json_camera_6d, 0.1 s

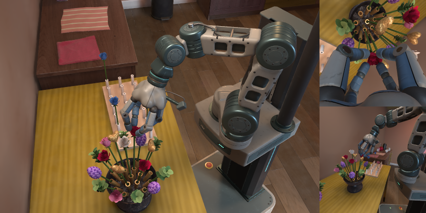R -70 63 992, -37 83 42, -86 -14 -49, 27, tips 0 -22 157, 23 0 157, 0 25 157, -23 0 157. Base. Camera 1847, 0 -70 -71
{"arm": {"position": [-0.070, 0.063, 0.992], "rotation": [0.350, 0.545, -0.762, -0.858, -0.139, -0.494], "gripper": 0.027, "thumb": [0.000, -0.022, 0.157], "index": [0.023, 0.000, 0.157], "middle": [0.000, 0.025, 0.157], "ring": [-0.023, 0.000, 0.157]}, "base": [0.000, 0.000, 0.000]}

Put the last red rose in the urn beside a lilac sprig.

{"arm": {"position": [-0.070, 0.070, 0.999], "rotation": [0.346, 0.539, -0.768, -0.858, -0.150, -0.492], "gripper": 0.012, "thumb": [0.000, -0.016, 0.155], "index": [0.008, 0.003, 0.150], "middle": [0.000, 0.008, 0.149], "ring": [-0.009, 0.003, 0.150]}, "base": [0.000, 0.000, 0.000]}
